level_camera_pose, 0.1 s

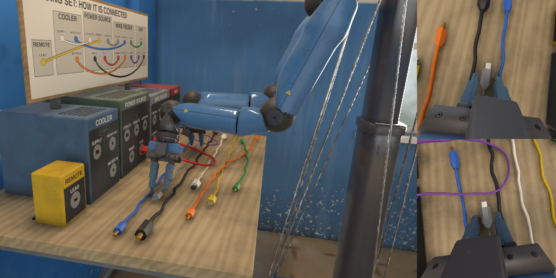R -32 388 1386, 9 87 49, 98 0 -18, 33. L -125 387 903, -10 87 -49, -98 0 20, 33. Base. Camera 427, 1 26 97, 100 -5 0
R492597596509587549598500482033 L469597476490587451402500520033 B500500500

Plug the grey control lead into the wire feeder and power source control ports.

R492601598510587549598500482033 L468601474491587451402500519033
